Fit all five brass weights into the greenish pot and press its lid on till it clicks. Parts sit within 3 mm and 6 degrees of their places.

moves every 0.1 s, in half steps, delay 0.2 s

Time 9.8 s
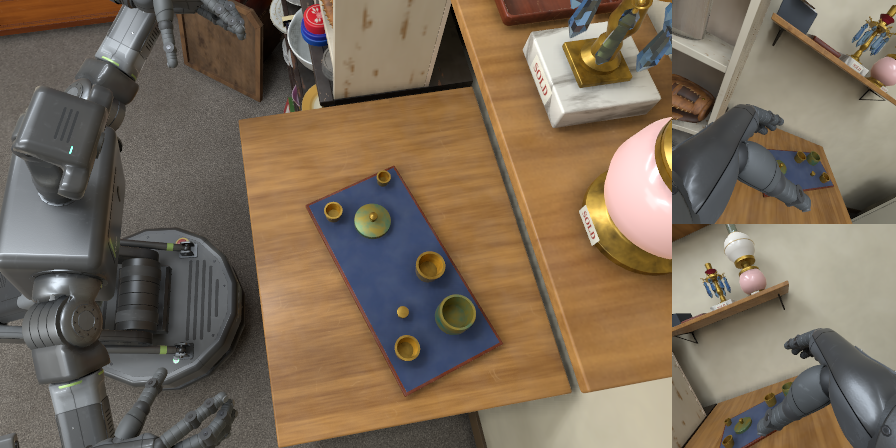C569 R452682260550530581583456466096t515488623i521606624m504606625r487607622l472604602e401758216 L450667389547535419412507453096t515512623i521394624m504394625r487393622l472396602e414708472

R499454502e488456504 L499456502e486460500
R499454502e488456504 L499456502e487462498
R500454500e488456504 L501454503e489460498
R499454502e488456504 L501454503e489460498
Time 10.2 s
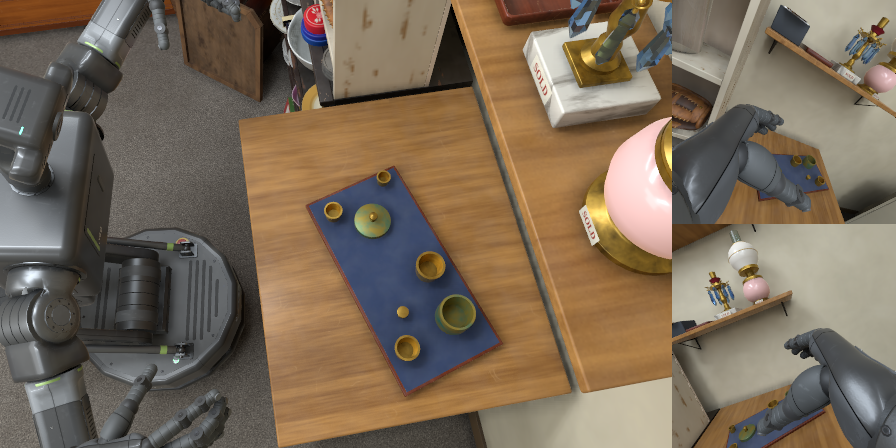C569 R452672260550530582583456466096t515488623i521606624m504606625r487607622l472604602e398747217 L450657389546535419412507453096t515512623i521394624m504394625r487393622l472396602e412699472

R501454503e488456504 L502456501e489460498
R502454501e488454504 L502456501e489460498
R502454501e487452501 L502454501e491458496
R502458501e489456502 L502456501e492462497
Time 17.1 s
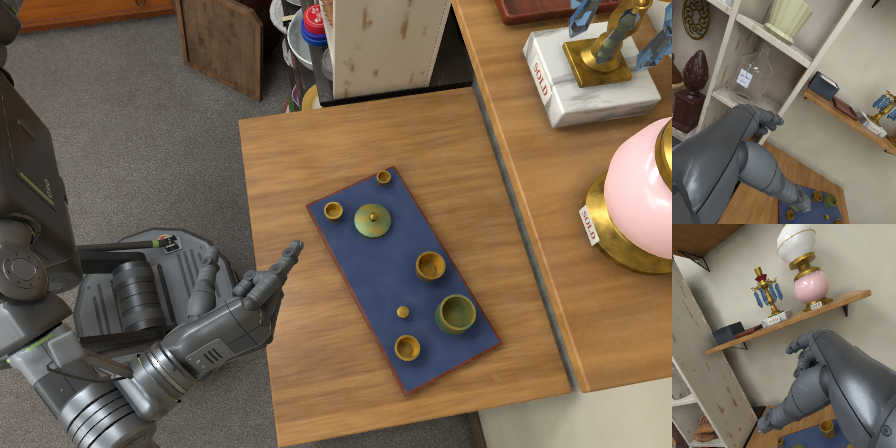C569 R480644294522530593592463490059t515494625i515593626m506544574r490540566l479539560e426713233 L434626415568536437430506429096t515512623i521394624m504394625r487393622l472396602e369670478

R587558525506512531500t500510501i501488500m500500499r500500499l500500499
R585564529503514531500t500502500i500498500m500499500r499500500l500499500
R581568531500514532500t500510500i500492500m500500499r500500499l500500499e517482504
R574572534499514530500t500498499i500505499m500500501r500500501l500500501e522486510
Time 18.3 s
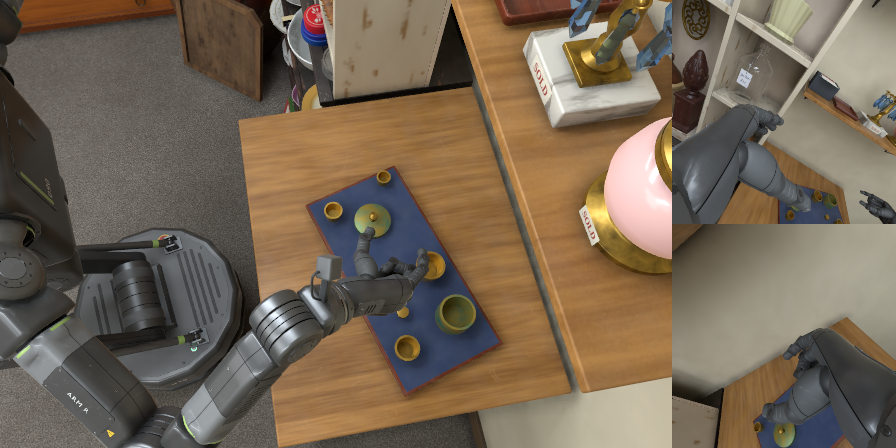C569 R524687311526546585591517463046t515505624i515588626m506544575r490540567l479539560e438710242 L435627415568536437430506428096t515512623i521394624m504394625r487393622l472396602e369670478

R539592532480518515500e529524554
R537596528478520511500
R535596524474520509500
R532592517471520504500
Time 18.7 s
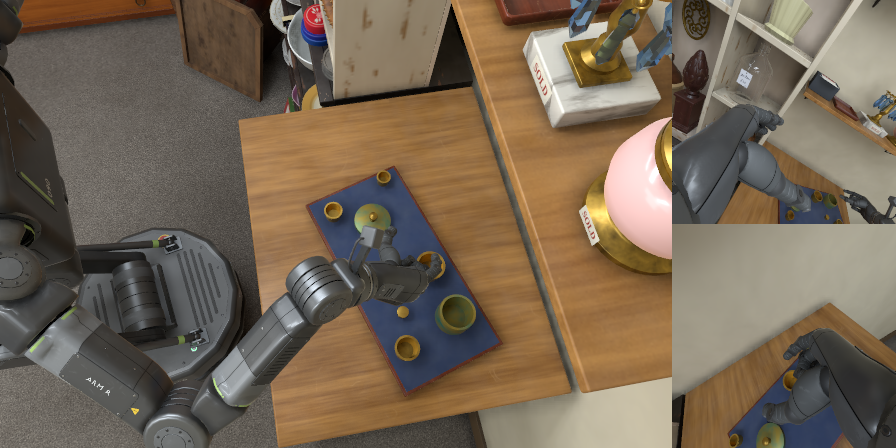C569 R534707318530559575583522450045t515505624i515588626m506544575r490540567l479539560e444714252 L435627416568536437430506428096t515512623i521394624m504394625r487393622l472396602e369670478

R528582512470520501500
R523568506472516498500
R519554504475514495500
R514538500479510495500e509498518
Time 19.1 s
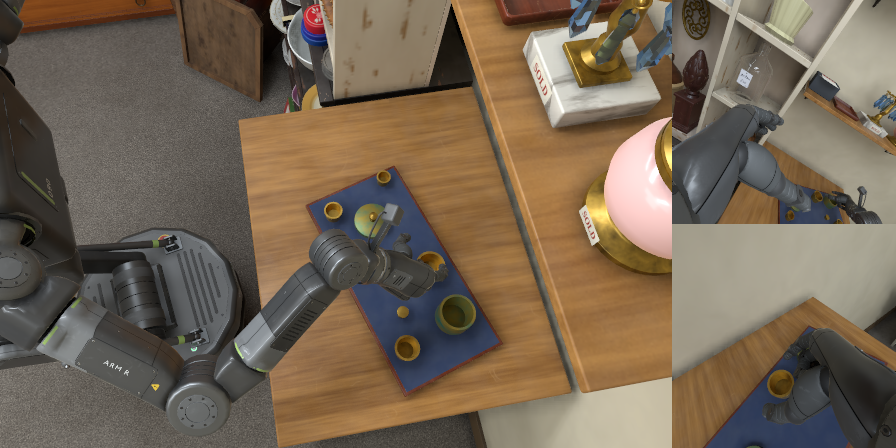C569 R541728321536574557574514435045t515505624i515588626m506544575r490540567l479539560e448718262 L435627416568536437430506428096t515512623i521394624m504394625r487393622l472396602e369670478

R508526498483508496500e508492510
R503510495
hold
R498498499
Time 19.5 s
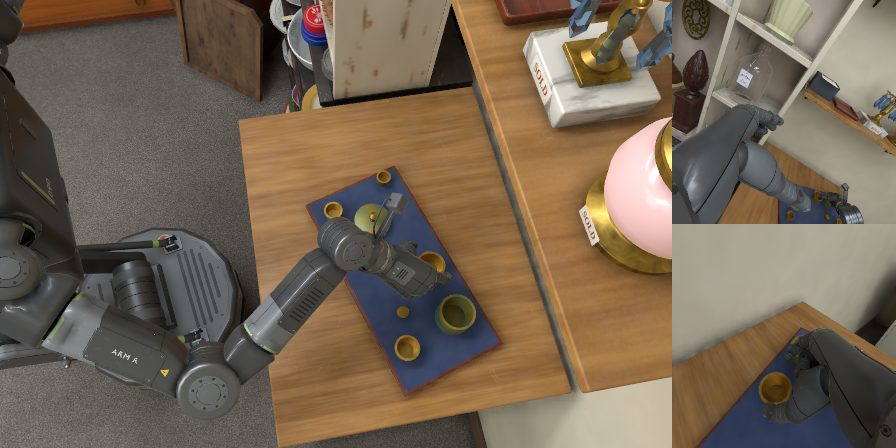C569 R545738320543581541569500427045t515505624i515588626m506544575r490540567l479539560e450718267 L435627416568536437430506429096t515512623i521394624m504394625r487393622l472396602e369670478

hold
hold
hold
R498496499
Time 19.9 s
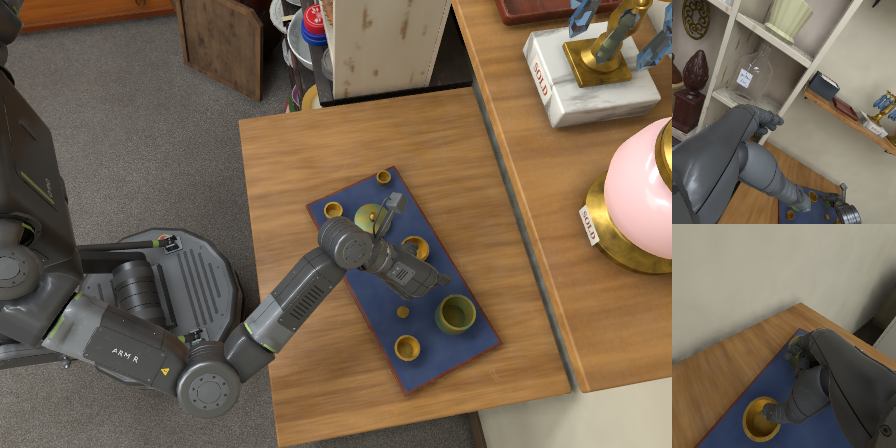C569 R545738320543581541569500427045t515505624i515588626m506544575r490540567l479539560e450718267 L435627416568536437430506429096t515512623i521394624m504394625r487393622l472396602e369670478

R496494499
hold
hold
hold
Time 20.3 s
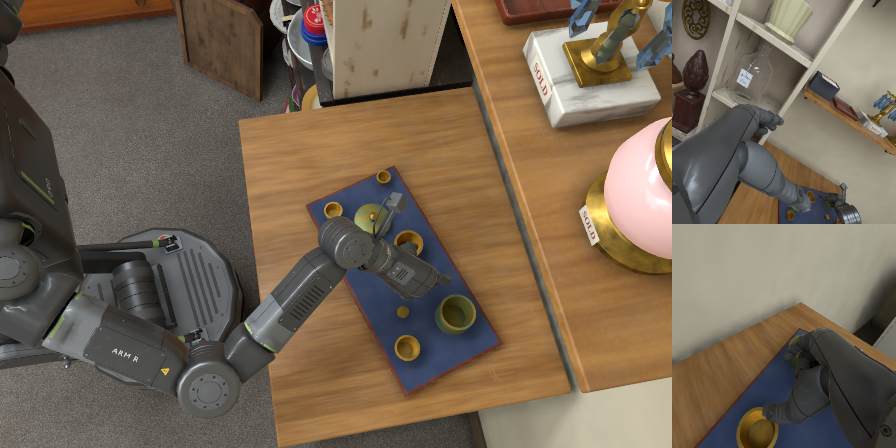C569 R545738320543581541569500427045t515505624i515588626m506544575r490540567l479539560e450718267 L435627416568536437430506429096t515512623i521394624m504394625r487393622l472396602e369670478

R492496512500498500500e503492495
R484494523500496500500e506484495
R478496536498494499500e508480496
R473502542500492500500e507484500
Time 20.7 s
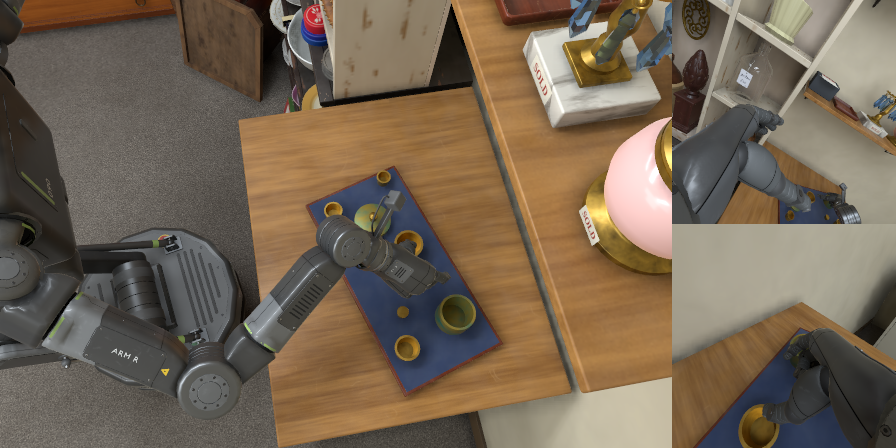C569 R544737323542581541570500428045t515505624i515588626m506544575r490540567l479539560e451716266 L435627416568536437430506429096t515512623i521394624m504394625r487393622l472396602e369670478

R472514544500492500500e503500507
R475524541499492502500e500510510
R480536530
R490538515
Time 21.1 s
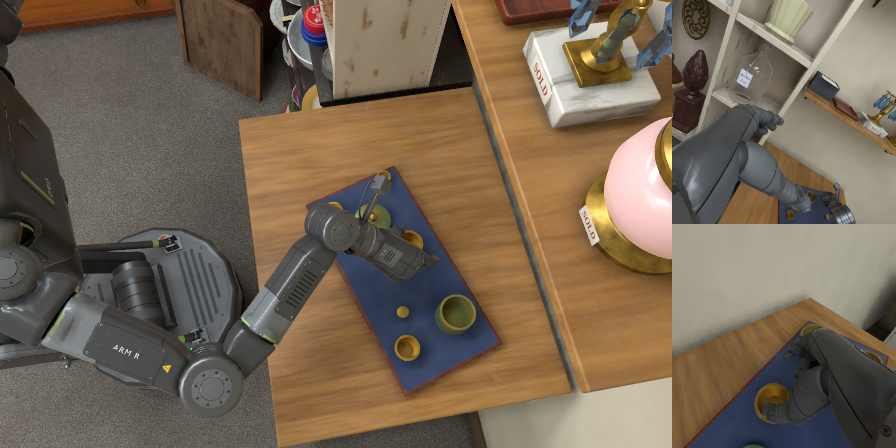C569 R539740332540581543573500432045t515505624i515588626m506544575r490540567l479539560e452716267 L435627416568536437430506428096t515512623i521394624m504394625r487393622l472396602e369670478

R495534504500498500500
R497528501t500503500i500499500
R497520501t500508500i500493500
R497514501t500512500i500490500
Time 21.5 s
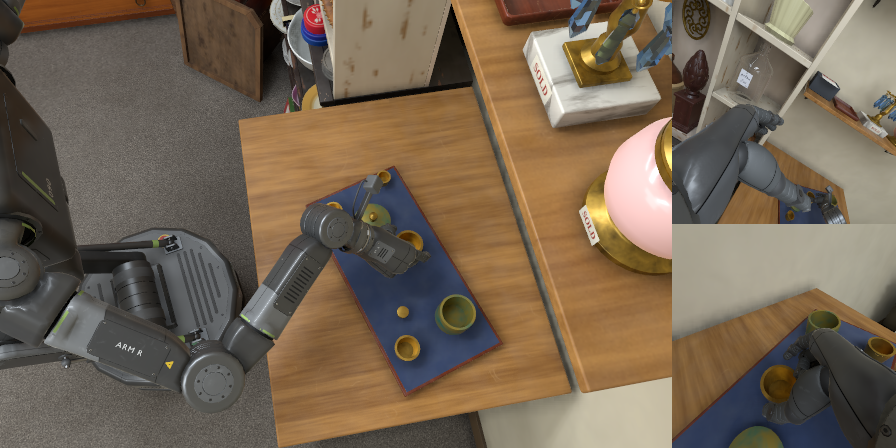C569 R537747334539581543574500433045t515505624i515588626m506544575r490540567l479539560e451718268 L435627416568536437430506428096t515512623i521394624m504394625r487393622l472396602e369670478

R498504499t500510500i500490500
R498500499t500501500i500499500r500500499l500500499
Rt500507499i501493499m500500498r500500498l500500498
Rt500515498i501485498m500500497r500500497l501500497
Rt500519497i501482497m500500497r500500497
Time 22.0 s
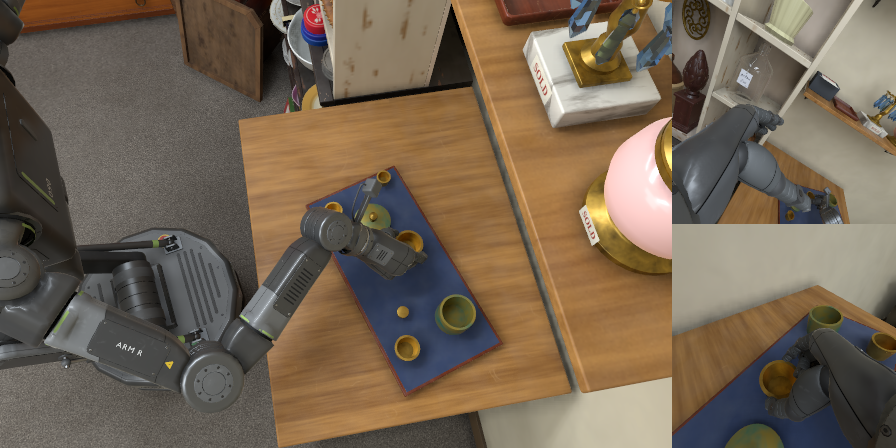C569 R537750334539581543574500433034t516513624i515581626m506544574r490540566l478539559e450719268 L435627416568536437430506429096t515512623i521394624m504394625r487393622l472396602e369670478

Rt501521496i502479496m500500497r500500497l501501497
R498496499t501521496m500500497r500500497
R498486499m500500497r500500497l501500498
R501472496m500500497r500500497l500500498
R506454485501504498500
R510444471501508498500m500500497r500501497l500500498
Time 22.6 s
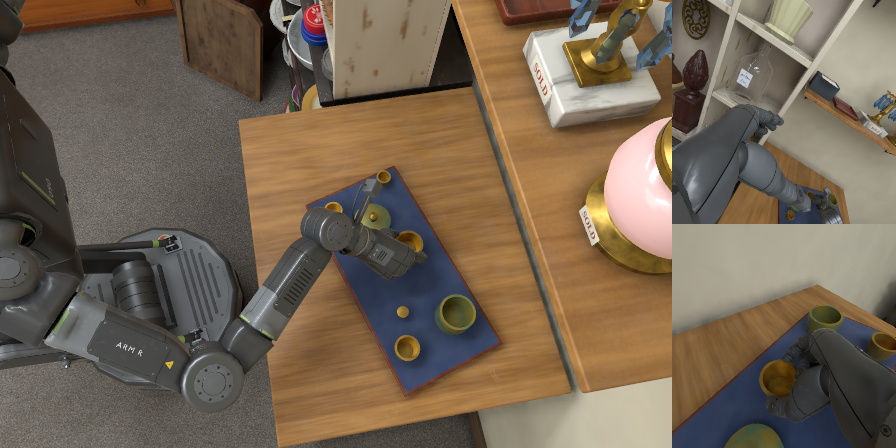C569 R537750334539582543574500433032t515515624i516580625m506544569r490540561l479540555e450719268 L435627416568536437430506429096t515512623i521394624m504394625r487393622l472396602e369670478

R522440447500512500500
R533446428500514500500t503521497m500500497l500501498
R542460415500514500500r499501499
R545472410500514500500
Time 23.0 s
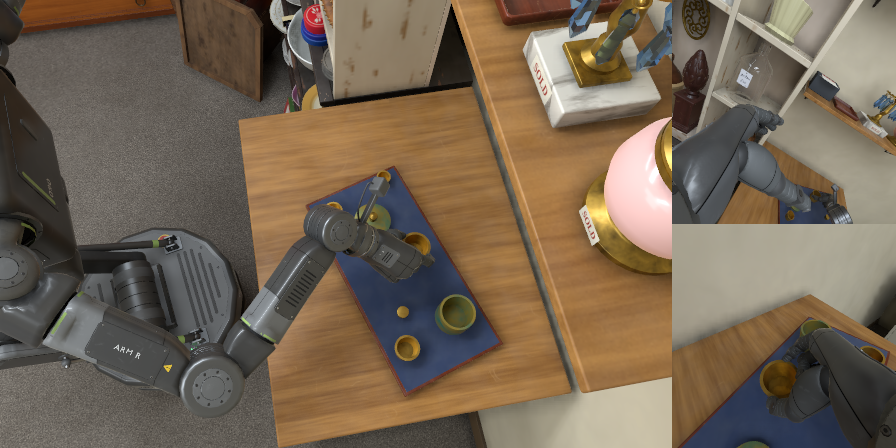C569 R541739326542581541570500429032t514515624i516580625m506544565r491541558l479540553e452713265 L435627416568536437430506429096t515512623i521394624m504394625r487393622l472396602e369670478

R542482415501514498500m500501498r499501499l500501499
R536488423499514497500
R527494436498512499500
R523494448500508500500t503521496r500502499
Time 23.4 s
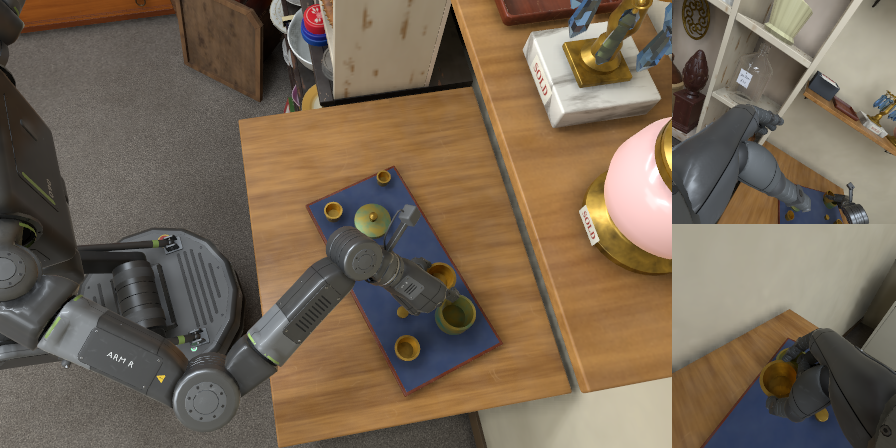C569 R549734310545581537564500423032t515515624i516580625m506544564r490541557l478541551e452710261 L435627416568536437430506429096t515512623i521394624m504394625r487393622l472396602e369670478

R515496464500506500500
R511498474
R503498488
hold
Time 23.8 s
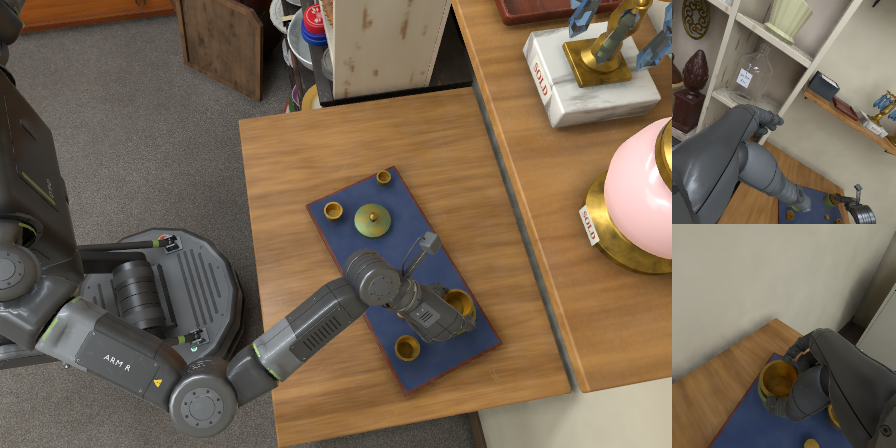C569 R555734298547581534558500419033t515515624i516580625m506545562r490543556l478542551e451708260 L435627416568536437430506429096t515512623i521394624m504394625r487393622l472396602e369670478

hold
R497494501500502500500
hold
hold
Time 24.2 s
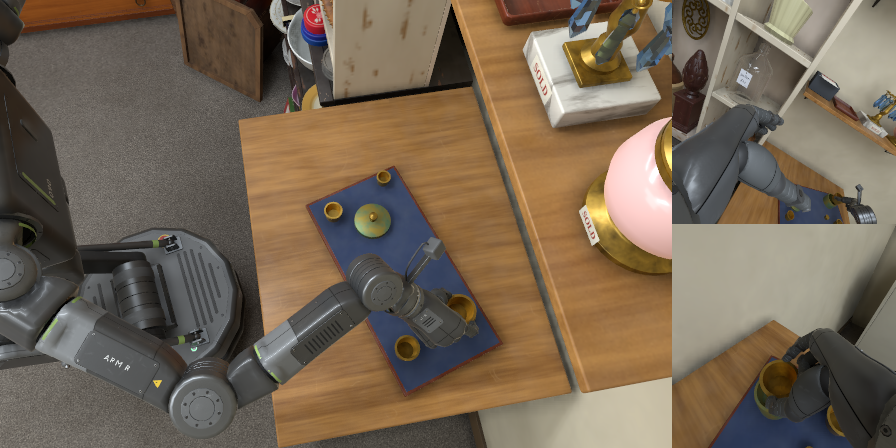C569 R556735297548581534558500418033t515515624i516580625m506545562r490543556l478542551e452708260 L435627416568536437430506429096t515512623i521394624m504394625r487393622l472396602e369670478

hold
hold
hold
hold
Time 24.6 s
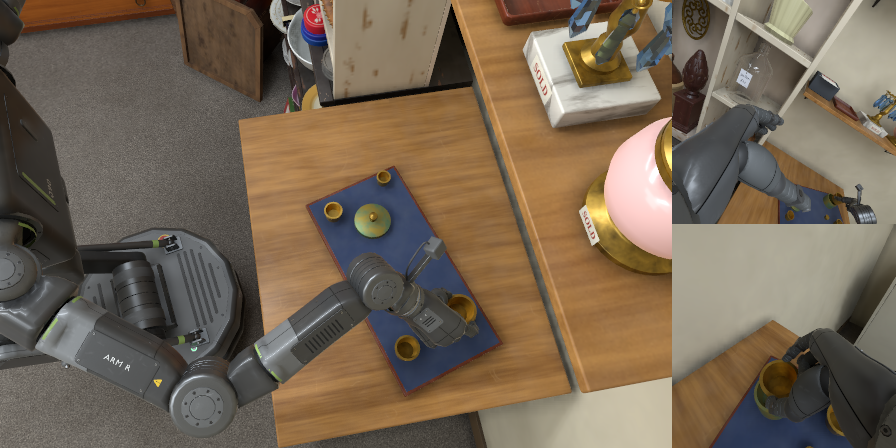C569 R556735297548581533557500418033t515515624i516580625m506545562r490543556l478542551e452708260 L435627416568536437430506429096t515512623i521394624m504394625r487393622l472396602e369670478

hold
R504498508
R510502514
R508508513t504521496i501479496
R503514507
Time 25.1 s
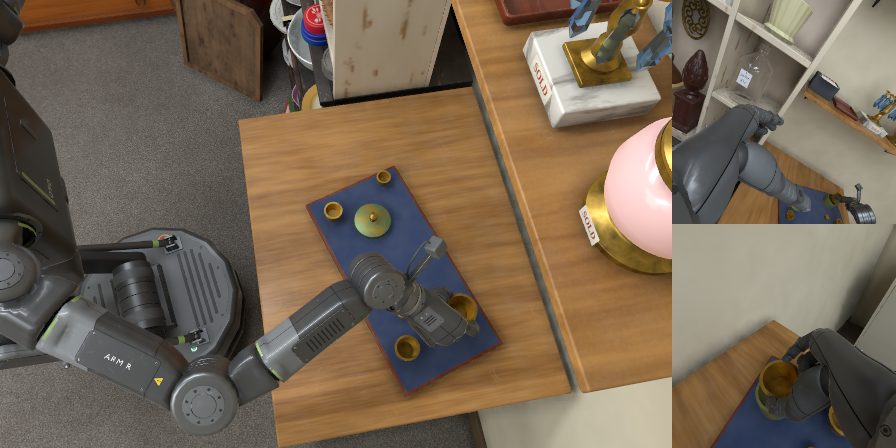C569 R557735298548581534557500418033t515515624i516580625m506545562r490543556l478542551e452708261 L435627415568536437430506429096t515512623i521394624m504394625r487393622l472396602e369670478

R499520502e500500500
R497524501e498500499
R497522498
R497520501t501521496i503480497
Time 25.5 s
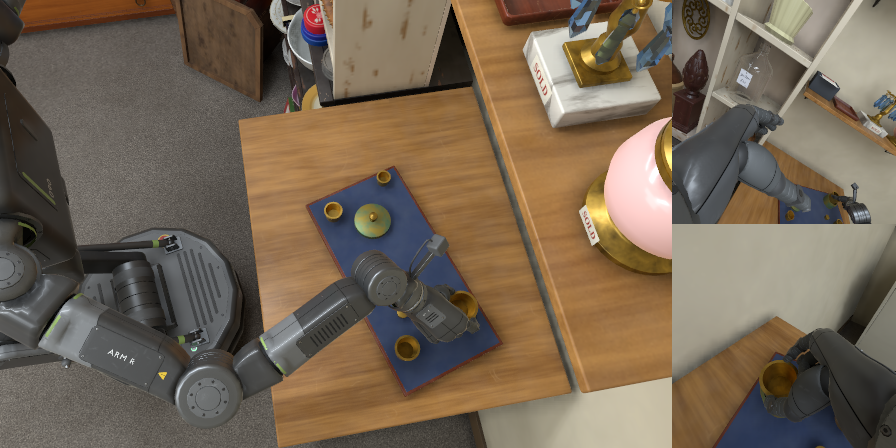C569 R558739299548581533557500418033t517515624i514580625m506545562r490543556l478542551e453709263 L435627416568536437430506429096t515512623i521394624m504394625r487393622l472396602e369670478

R497516501
R497512501t500516498i502484498
R498506499t500505500i500495500
Rt501499500i499500500
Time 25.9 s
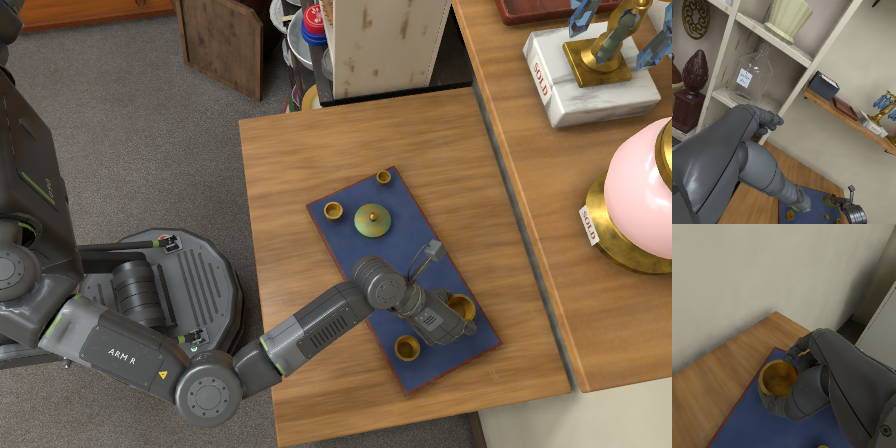C569 R558744299548581533557500418033t517515624i515580625m506545562r490543556l478542551e452710263 L435627416568536437430506429096t515512623i521394624m504394625r487393622l472396602e369670478

R497498501t501499500i499501500
Rt501499500i500502500
Rt500496500i500503500m500500502r500499501l500499501
Rt499496500i501503500m500499506r500499502
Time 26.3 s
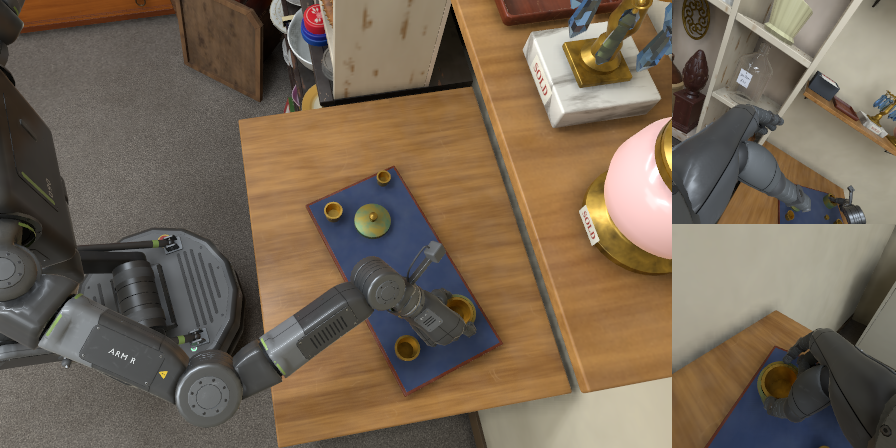C569 R558745299548581534557500418035t517513625i514581625m506545562r490543556l478542551e452710263 L435627416568536437430506429096t515512623i521394624m504394625r487393622l472396602e369670478

Rm500499508r500498506l501498505
Rt499499500m500499507r500499504l501499504
Rm500500506r500498506l501498504
Rr500499505l500500504
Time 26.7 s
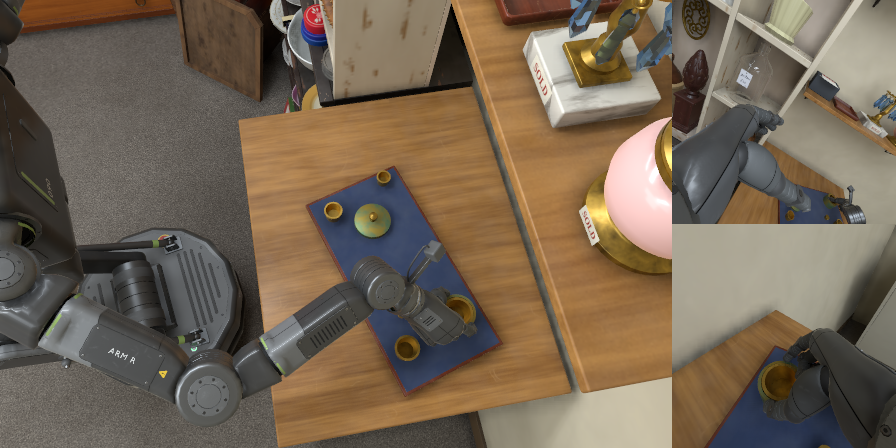C569 R558745299548581533557500418040t516509625i515584625m506544569r490541560l478540554e452710263 L435627416568536437430506429096t515512623i521394624m504394625r487393622l472396602e369670478

hold
Rm500500501l500500503
Rr500500501
hold
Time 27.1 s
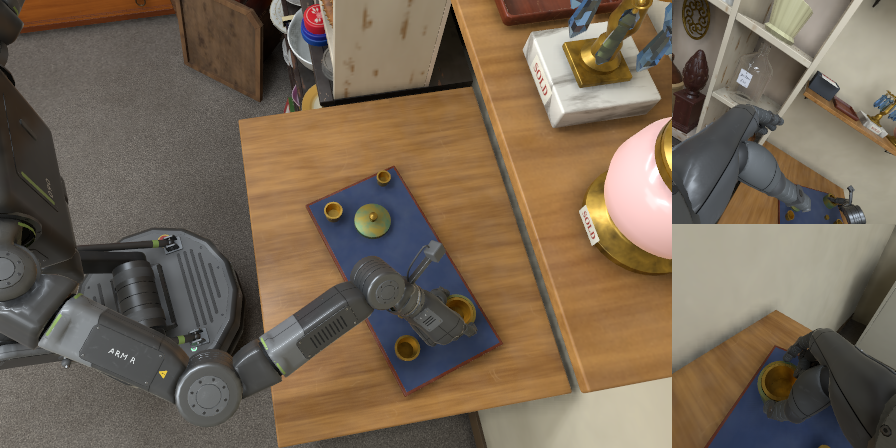C569 R558745299548581533557500418040t515509625i515584625m506544574r490540565l478539559e452710263 L435627416568536437430506429096t515512623i521394624m504394625r487393622l472396602e369670478

R497494498t499502500i500499500
R493482495t500504500i501495500l501500500
R484470491t500501500i500499500
R468464480500502500500t500505500i500494500
R449470468500506500500t500499500i500502500
R435480458500508500500
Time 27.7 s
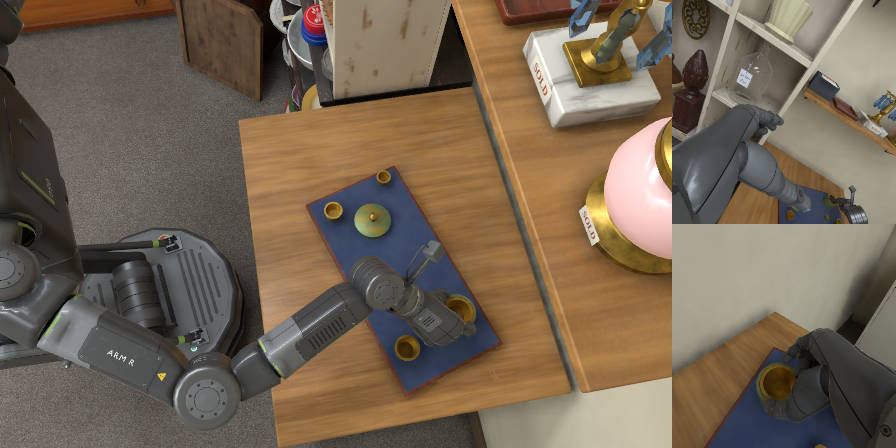C569 R557742298548581533557500418036t515511625i515581625m506544574r490540566l479539560e452709261 L435627416568536437430506429096t515512623i521394624m504394625r487393622l472396602e369670478

R425490454500508500500i500503500
R427496455500506500500
R436500459500506500500
R448502467499506502500
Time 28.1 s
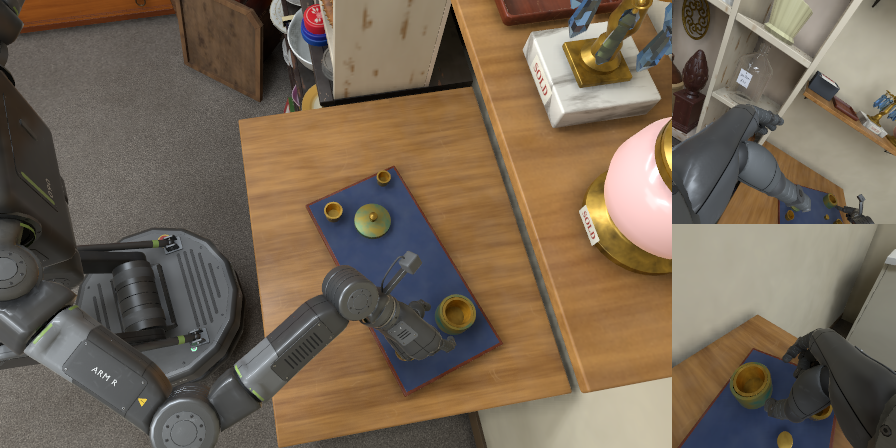C569 R545738290550581531553500415037t515511625i515583625m506544574r490540566l479539560e445707249 L435627416568536436430506429096t515512623i521394624m504394625r487393622l472396602e369670478

R458502473
R469502481500502500500
R477502487500502500500
R487500494
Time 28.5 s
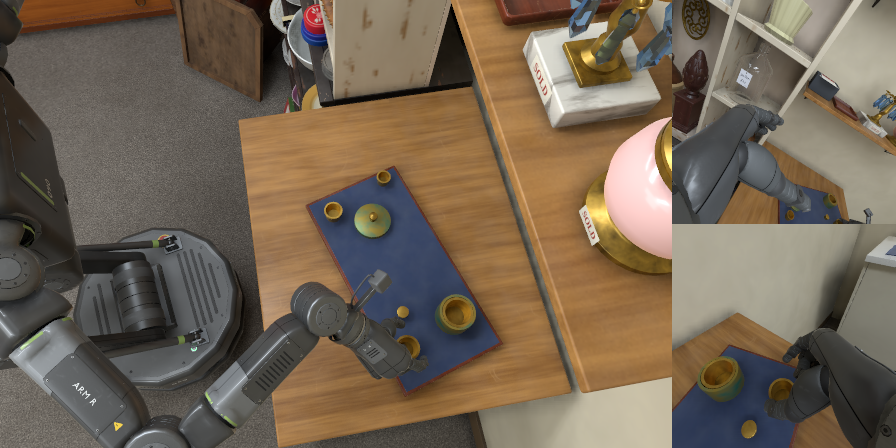C569 R533739283551581529550499413037t515511625i515583625m506544574r490540566l479539560e437705239 L435627415568536437430506429096t515512623i521394624m504394625r487393622l472396602e369670478

hold
hold
hold
hold
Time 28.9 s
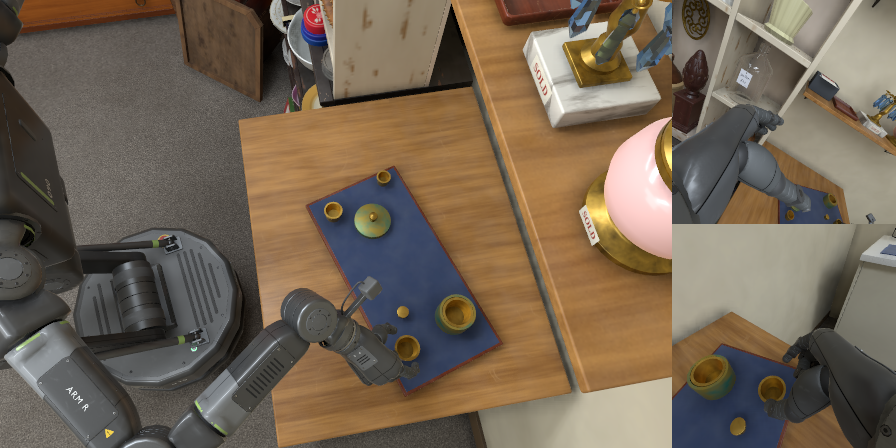C569 R530739281551581528549499413037t515511625i515583625m506544574r490540566l479539560e435703236 L435627415568536437430506429096t515512623i521394624m504394625r487393622l472396602e369670478

R499498502
hold
R500500500
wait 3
R504510505
R509524508
R512536511
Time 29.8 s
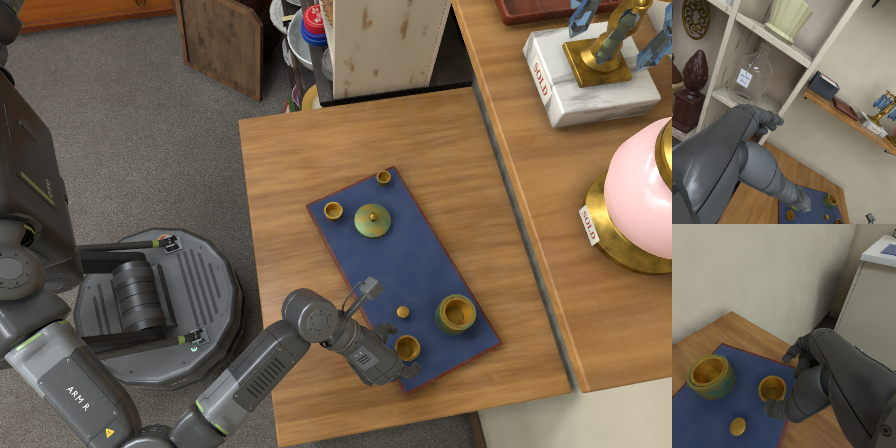C569 R531739281551581528549499413037t515511625i515583625m506544574r490540566l479539560e435704237 L435627415568536437430506429096t515512623i521394624m504394625r487393622l472396602e369670478

R512536508
R507534505
R502528501t500503500i500497500
R500522500t500509500i500492500
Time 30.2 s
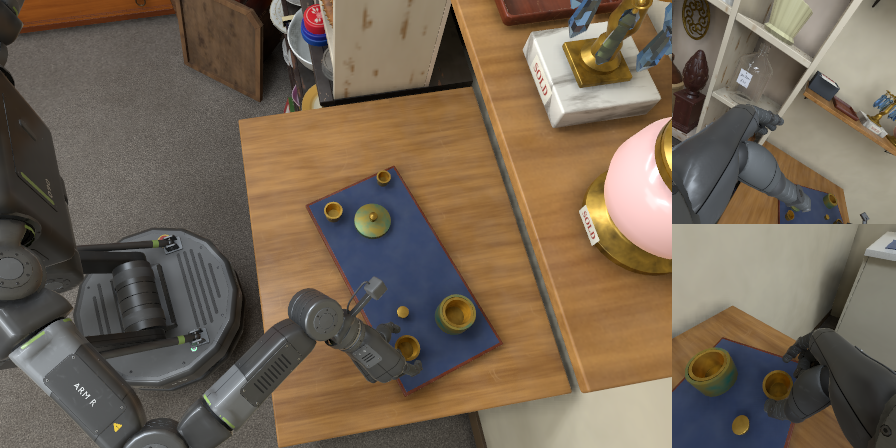C569 R533747283551581528549500413037t515511625i515583625m506544574r490540566l479539560e437708240 L435627416568536437430506429096t515512623i521394624m504394625r487393622l472396602e369670478

R499514502t500512500i500488500
Rt500501500i500498500
Rt500505499i500494499m500500499r500500499l500501499
Rt500511498i501489498m500500497r500500497l500500497
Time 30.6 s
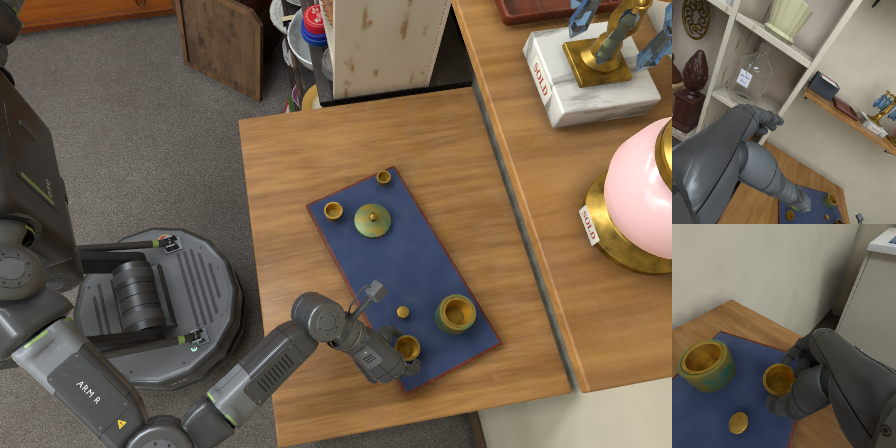C569 R533751283551581528549500413027t515517625i515576626m506544574r490540566l479539560e437709240 L435627415568536437430506429096t515512623i521394624m504394625r487393622l472396602e369670478

Rt501515497i502485497
Rm500500497r500500497l501500497
Rt501516497i502484497m500500497r500500497l501501497
Rm500500497
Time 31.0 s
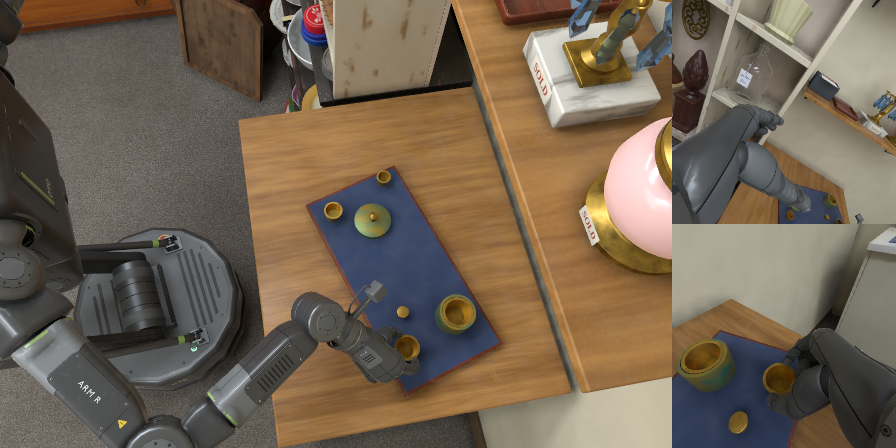C569 R533752283551581528549500413025t515519624i515575625m506544571r490540563l479539557e437709240 L435627415568536437430506429096t515512623i521394624m504394625r487393622l472396602e369670478

Rm500500497r500500497l500500498
Rm500500497l500500498
Rm500500497r500501497l500500498
hold
Rm500500497r500501498l500501498
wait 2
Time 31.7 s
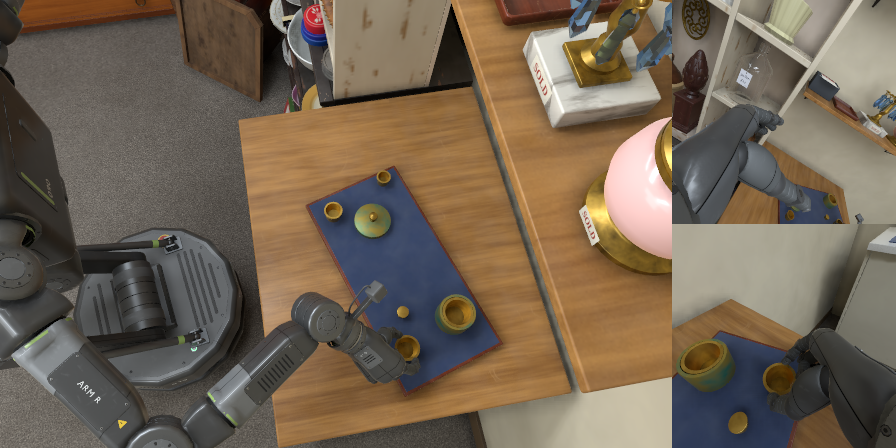C569 R533752283551581528549500413025t515519624i516574625m506544565r490541558l479540552e437709240 L435627415568536437430506429096t515512623i521394624m504394625r487393622l472396602e369670478

R499486502t502516497m500501499r499501499l500501499
R499472502
R507454505500498500500
R517444511502496501500
R536442525502494501500
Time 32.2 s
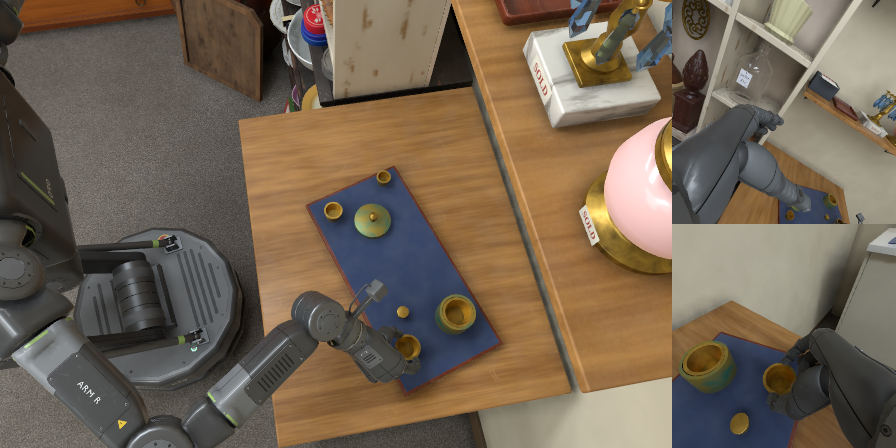C569 R534748283551581528549500413025t515519624i515574625m506545563r490542556l478541551e437707240 L435627415568536437430506429096t515512623i521394624m504394625r487393622l472396602e369670478

R553444536500492500500
R563458543498492499500
R563474543500492500500
R554486537500494500500
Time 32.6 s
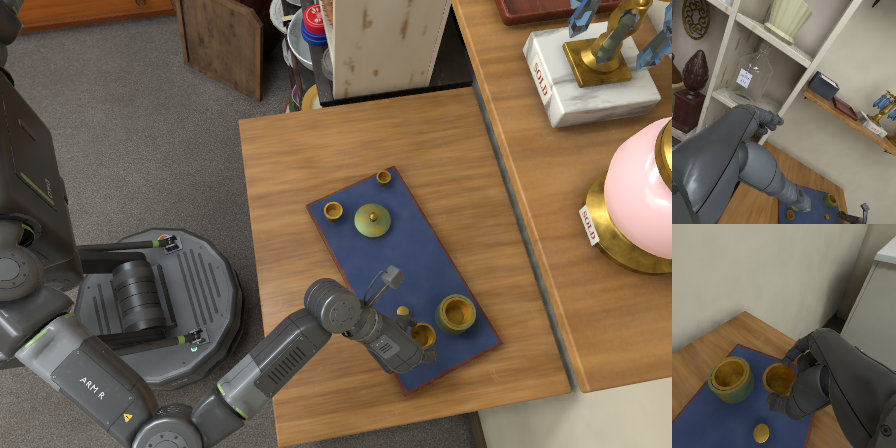C569 R541739287549582531553500415026t515519624i515574625m506545563r490542556l478542551e442707245 L435626415568536437430506428096t515512623i521394624m504394625r487393622l472396602e369670478

R542492527501496498500
R530498520499496497500
R520500514
R509498508
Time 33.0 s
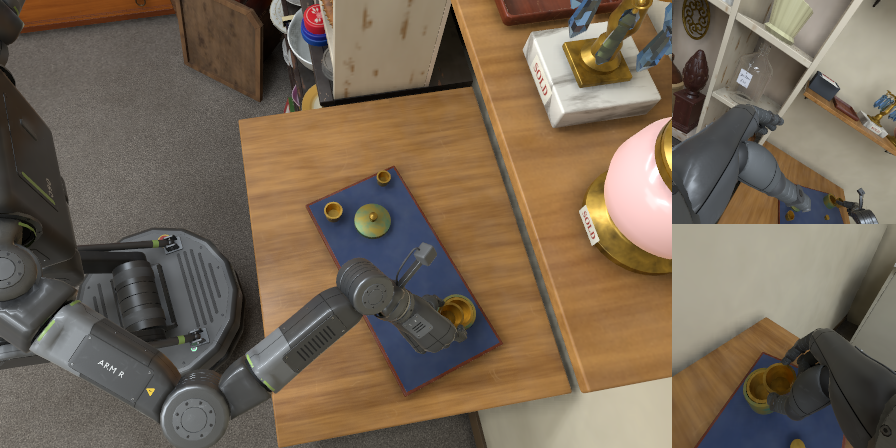C569 R553736295547582533556501417026t515519624i515574625m506545563r490542556l478542551e450707256 L435627416568536437430506428096t515512623i521394624m504394625r487393622l472396602e369670478

hold
hold
hold
hold
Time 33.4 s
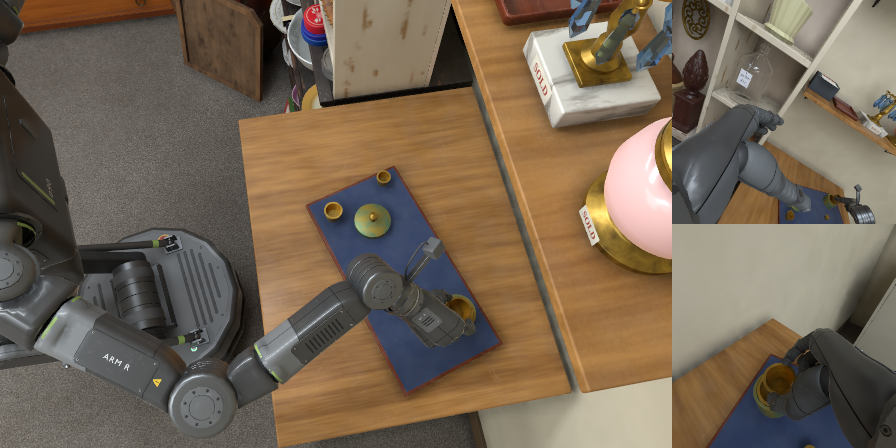C569 R556736297547582533557500418026t515519624i515574625m506545563r490542556l478542551e452707259 L435627416568536437430506429096t515512623i521394624m504394625r487393622l472396602e369670478

R505500503
R513504509
R512510511
R505514506
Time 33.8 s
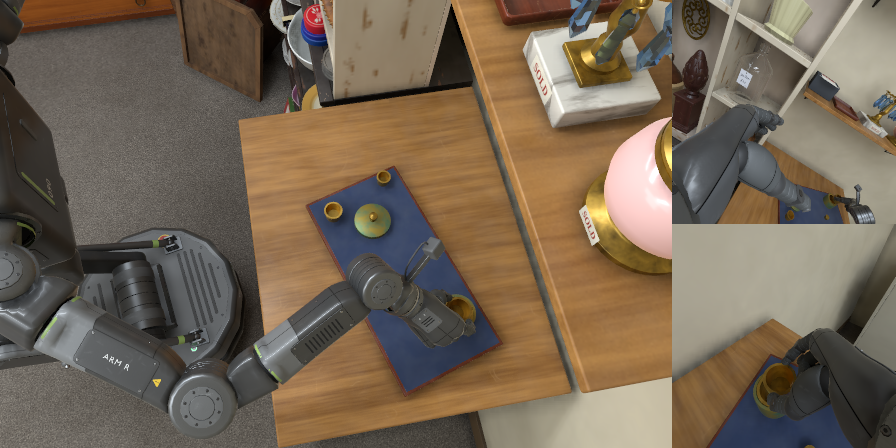C569 R556736297548582533557500418026t515519624i515574625m506545563r490542556l478542551e452707260 L435627415568536437430506429096t515512623i521394624m504394625r487393622l472396602e369670478

R500518500
R497518498
R496518499
R497516501
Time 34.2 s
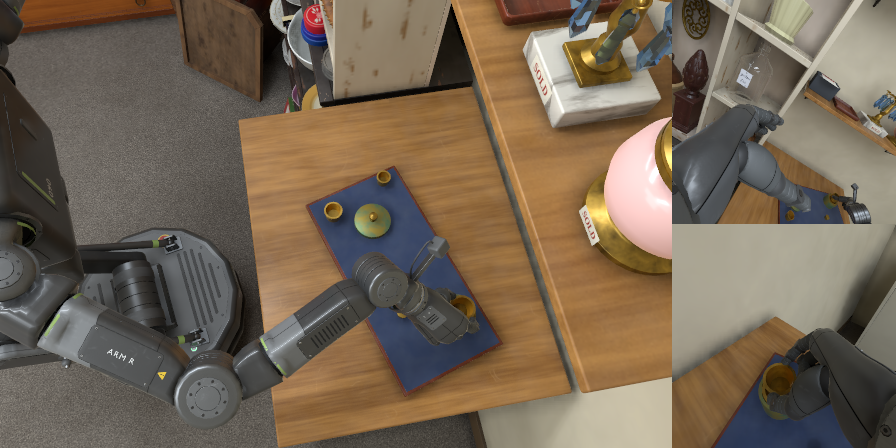C569 R558740298547582533557500418026t515519624i515574625m506545563r490542556l478542551e453708262 L435627416568536437430506429096t515512623i521394624m504394625r487393622l472396602e369670478

R499514502
R499510502t503512498i501488498r500501500
R497504501t501504500i500496500
R497500501t500499500i500501500r500499500
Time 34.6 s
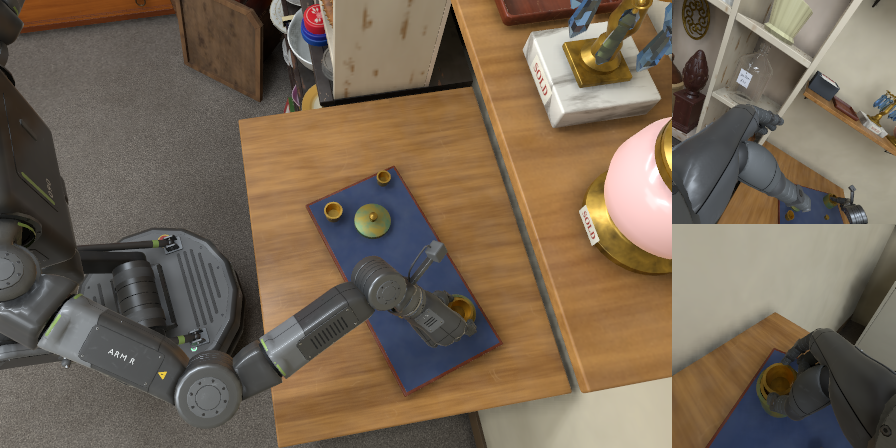C569 R558744298547582533557500418026t515519624i515574625m506545563r490542556l478542551e452710263 L435627416568536437430506429096t515512623i521394624m504394625r487393622l472396602e369670478

Rt499499500i500501500r500499500
Rt499498500i500502500
Rt499498500i500502500
hold
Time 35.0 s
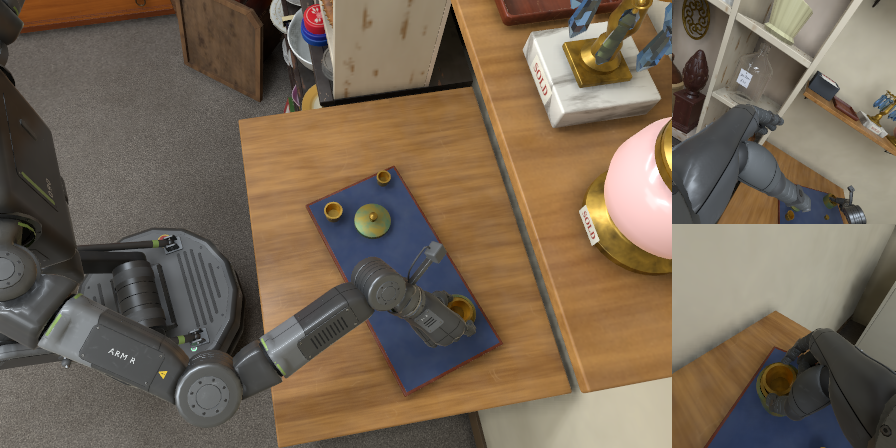C569 R558745299548581533557500418028t516517624i515577625m506545563r490542556l478542551e452710263 L435627416568536437430506429096t515512623i521394624m504394625r487393622l472396602e369670478

R498498499t500498500
hold
Rm500500501l500500501
Rm500499505r500498503l500500503
hold
Rm500500506r500499505l500499503
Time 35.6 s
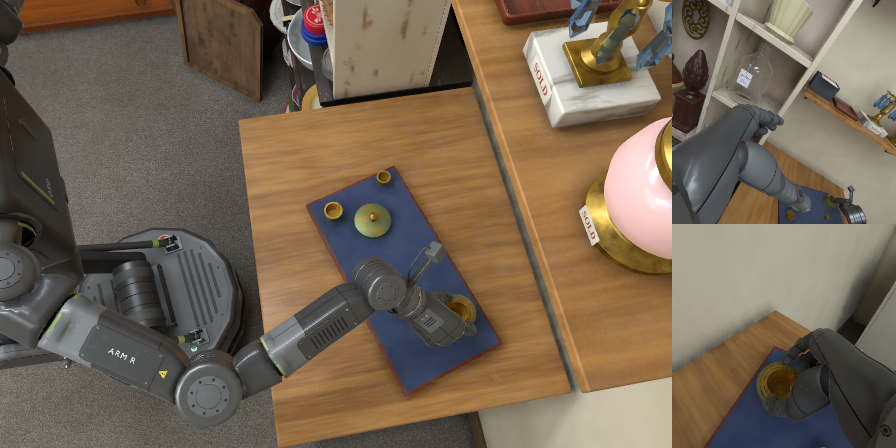C569 R558745299548582533557500418031t515515624i515578625m506544564r490541557l478541552e452710263 L435627416568536437430506429096t515512623i521394624m504394625r487393622l472396602e369670478

Rm500500506l501498505
Rm500500505r500500503
R496494502t500501500m500500504r500500502
R487484508r500500502l500500502
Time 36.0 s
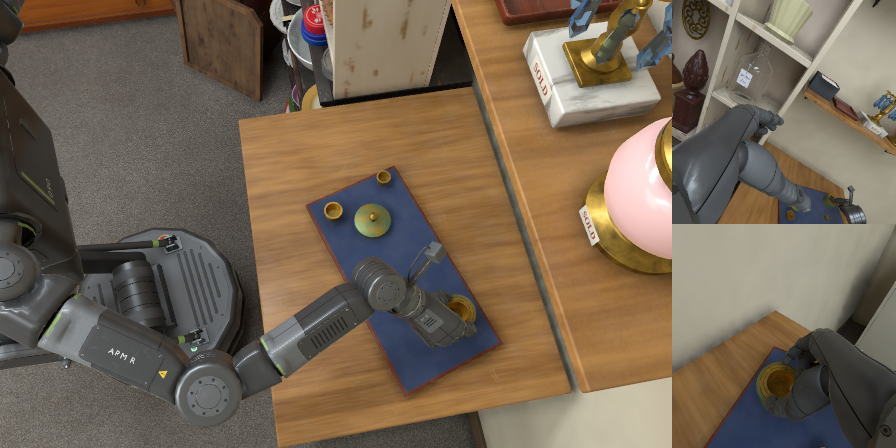C569 R558745299548582533557500418031t515515624i515578625m506544571r490540562l478540556e452710263 L435627416568536437430506429096t515512623i521394624m504394625r487393622l472396602e369670478

R476472517500498500500r500500502
R456468536500494500500r500500502
R438474552500490500500r500500502l501500501
R423482566500484500500
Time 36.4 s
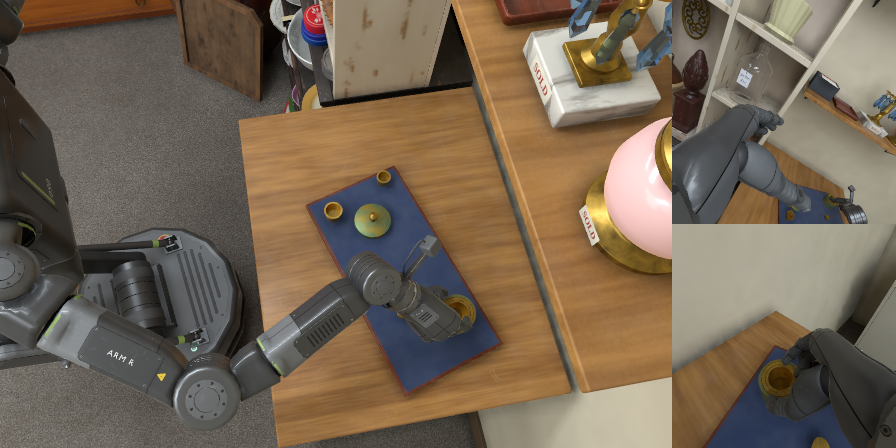C569 R555742301547582533558500419031t515515624i515579625m506544574r490540564l478539559e452709262 L435627416568536437430506429096t515512623i521394624m504394625r487393622l472396602e369670478

R417488572499480502500
R414494572499480502500
R413496574501480503500
R410498574501480503500
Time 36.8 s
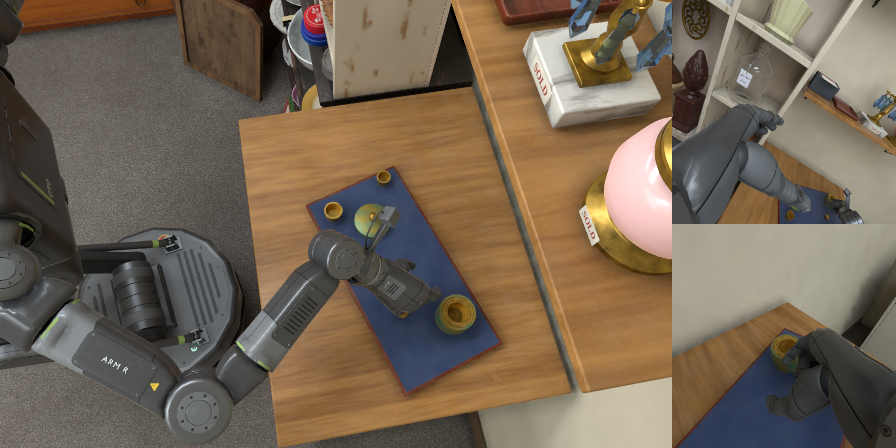C569 R537738317542582539568499427031t515515624i515578625m506544574r490540566l479539560e449710257 L435627416568536437430506429096t515512623i521394624m504394625r487393622l472396602e369670478

R412498575499480502500
R412502575499480502500e498520511
R415502575500480500500
R421504569500482500500
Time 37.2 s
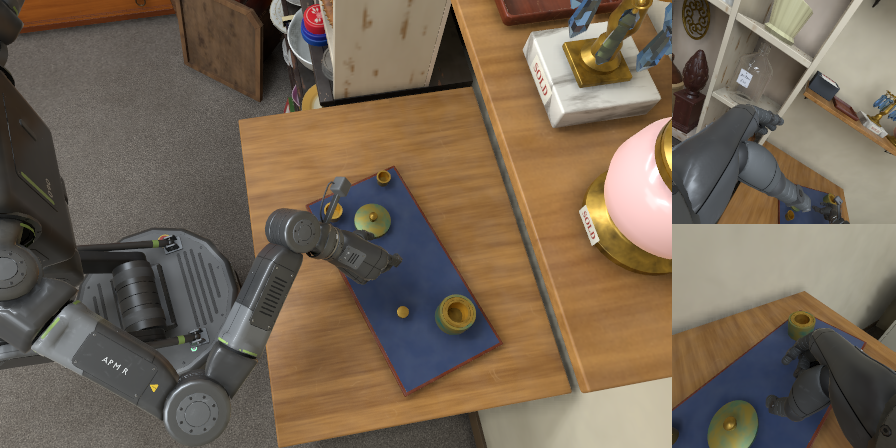C569 R521738331537582543576499436031t515515624i515578625m506544574r490540566l479539560e448711256 L435627416568536437430506429096t515512623i521394624m504394625r487393622l472396602e369670478

R427504564499482502500
R439504550501484503500
R451502539502488501500
R464502528500492500500
